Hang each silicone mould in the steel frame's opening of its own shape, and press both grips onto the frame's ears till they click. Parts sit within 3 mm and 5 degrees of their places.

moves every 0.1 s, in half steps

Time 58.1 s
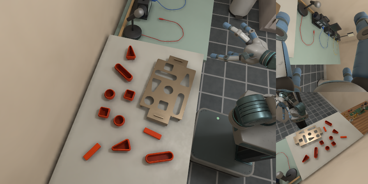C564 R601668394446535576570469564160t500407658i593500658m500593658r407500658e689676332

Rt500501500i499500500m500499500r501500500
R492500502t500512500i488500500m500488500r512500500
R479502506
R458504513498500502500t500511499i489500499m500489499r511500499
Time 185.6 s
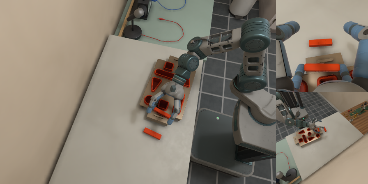C564 R530716327457553427458560568127t500428658i571500659m500574658r426500658e609640377

R496480493504500497500
R490476484507500496500
R483478467515498493500
R476482454520496488500
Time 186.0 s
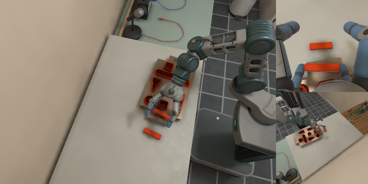C564 R527712323460560431460556572127t500428658i571500659m500574658r426500658e611638373

R471490441525494485500
R468496433529494484500
R467500429531494483500
R467504429533494483500
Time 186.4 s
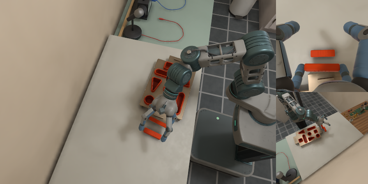C564 R521712309472578444462545581127t500428658i571500659m500574658r426500658e604638360

R467508429534494485500
R467512429534494485500
R467518429534492485500
R467528431534492485500
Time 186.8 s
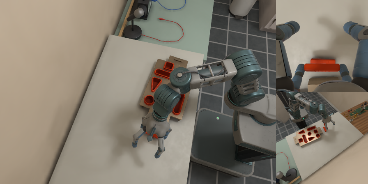C564 R515715294484592464462528588127t500428658i571500659m500574658r426500658e592643344

R470544433532494487500
R475560438530494488500
R480568455523496491500
R486566472515498495500
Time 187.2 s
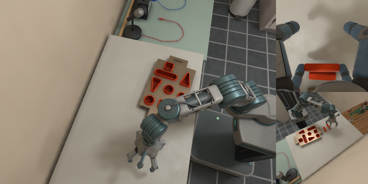C564 R510728283493598482461514591127t500428658i571500659m500574658r426500658e579654327

R494552489
R497538496
R500520502
R500508502
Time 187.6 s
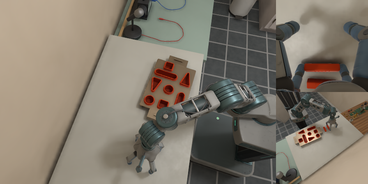C564 R510734282494598484460513591127t500428658i571500659m500574658r426500658e578657323

hold
hold
hold
R500504500500500500500
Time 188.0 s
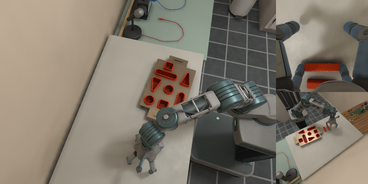C564 R510734282493598484460512591127t500428658i571500659m500574658r426500658e578657323

R497506496t500497501i503500500m500499501r501500501
R497506495t500491500i510500499m500506500r494500500
R497504496t500488500i514500499m500510500r489500500
R497498496t500490499i512500499m500510499r489500499
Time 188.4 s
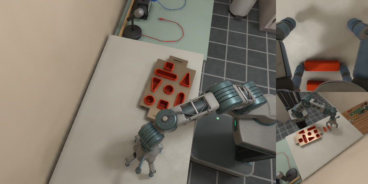C564 R509735281494599484460512591145t500417658i581500658m500581658r418500658e577658322

R499492496r493500499
R499484496
R500474500
R500464500
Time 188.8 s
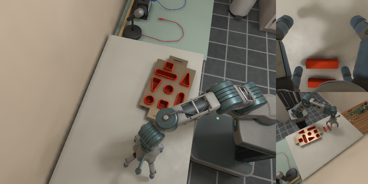C564 R509731281493598484460512591152t500414657i585500658m500586657r414500657e577657322

R500458502
R500462500
R500470500
R500484500
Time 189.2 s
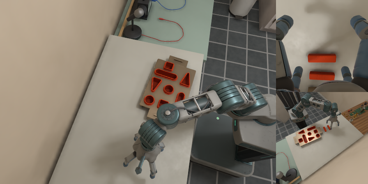C564 R509724281493598484460512591152t500414657i585500658m500586657r414500657e578656322

hold
hold
R500500500
hold
R500494500500500502500t500512500i489500499m500488500r512500500e501500504
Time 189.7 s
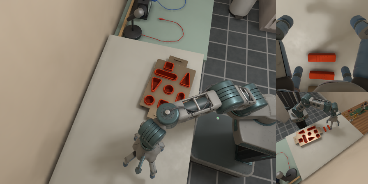C564 R509723281493598484460512591152t500415658i585500658m500585657r414500658e577656322

R502482500503500504500e507496505
R504474501506500509500t500511500i489500500m500488500r511500500
R506472499509500514500t500511500i488500500m500489500r511500500
R510476498515500521500t500512500i488500500m500488500r511500500
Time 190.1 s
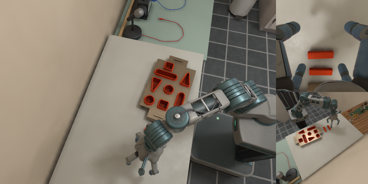C564 R510718281486598488460505591119t500432658i570500658m500570658r430500658e582653322

R513480501518502527500t500511500i489500500m500488500r511500500
R515482503521502530500t500511500i488500500m500488500r511500500
R515486503523502532500t500512500i488500500m500488500r511500500
R515490501523502534500t500512500i488500500m500488500r512500500
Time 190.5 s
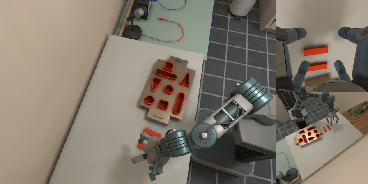C564 R512715281465594501462484591089t500447658i556500658m500555658r443500658e593646318

R516494501523504534500t500512500i488500500m500488500r512500500
R517494503523504532500t500512500i488500500m500488500r512500500
R516496501523504532500t500506500i488500500m500489500r512500500
R516500499523506532500t500505500i494500500m500494500r506500500
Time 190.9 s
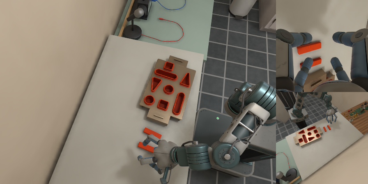C564 R515714282444582516471463588064t500459658i542500658m500542658r457500658e602643314

R516504501521506532500i495500500m500495500r506500500
R516508499521504530500t500504499i496500499m500496499r504500499
R514512499518504527500t500501500i499500500m500499500r501500500
R510516498512502520500r501500500
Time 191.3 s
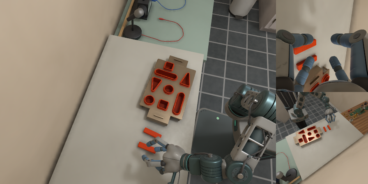C564 R517715282430566527483447583057t500462657i538500657m500538657r461500657e606644306

R506522501509502512500
R504518501506502507500
R502510498503500504500
hold
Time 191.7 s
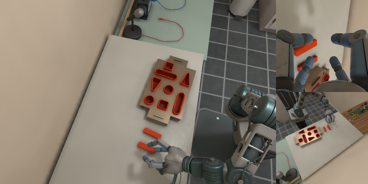C564 R518718282427561529486444581058t500461658i539500658m500539658r461500658e606646303

R500500502
hold
R500500502
R493506514
R487510525
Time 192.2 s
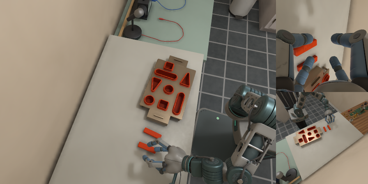C564 R518718283427561529486444581058t500461658i539500658m500539658r461500658e606646303

R482514532498502500500
R482514532
R484520530
R484530530
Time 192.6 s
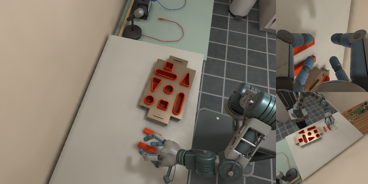C564 R514722290427562530487444582058t500461658i539500658m500539658r461500658e603646306

R488538523
R493542514
R497534505
R498526502
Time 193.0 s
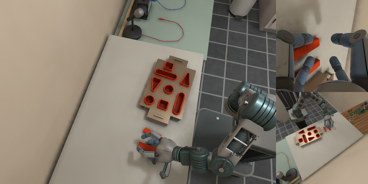C564 R512730293427562530487444582058t500461658i539500658m500539658r461500658e600649306

R500516502
R500510502
R500504500
R500502500
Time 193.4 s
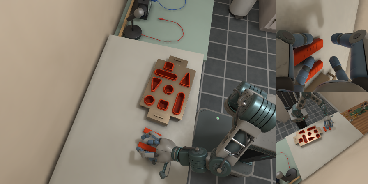C564 R511733293427562530486444582058t500461658i539500658m500539658r461500658e599650305

hold
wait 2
R502502500t500506500i489500500m500490500r510500500
R504504499
R504504499t500506500i494500500m500494500r506500500
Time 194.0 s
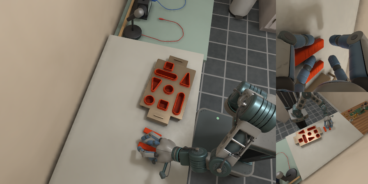C564 R512733293427562530486445582047t500466658i532500658m500532658r468500658e600650305

R504502499500498500500t500506500i497500500m500496500r504500500
Rt500504499i495500498m500495498r505500498
R502500500t500504498i492500497m500492497r508500497
R500496500m500494498
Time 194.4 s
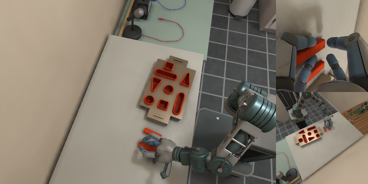C564 R512734293427562529486445582038t500470658i527500657m500528657r471500657e600650305

R500490500t500504499i495500499m500495499r507500498
R500478500
R500466502m500499500
R504452507
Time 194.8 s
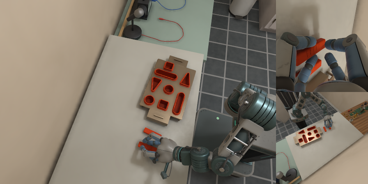C564 R512729293427562529486445582032t500470657i521500655m500522655r472500657e601648307

R508440517
R516432536t500503499i501500501m500501501r504500499
R522434557i502500501m500502501r503500499
R530452575t500502499i503500501m500503501
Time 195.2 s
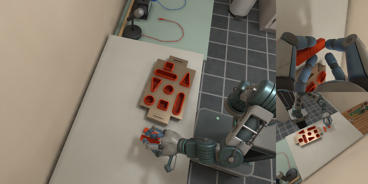C564 R515716300427562529486445582033t500470657i522500656m500523656r472500657e607641317

R534474587500500500500r503500499
R537492590t500501500i503500501m500503501r502500500
R537502590500500500500t500503499i500500499m500500499r504500499
R532510577t500504499i497500499m500497499r506500498
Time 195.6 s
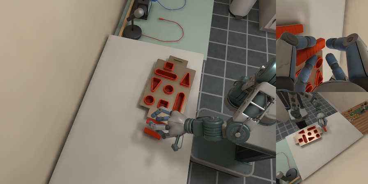C564 R523713319426561528485445582036t500470657i524500656m500525656r471500658e615635334

R525516562500500498500i497500499m500497499
R517522541r507499498
R511522522r506499498
R504514509t500502499i501500500m500501500r505499498
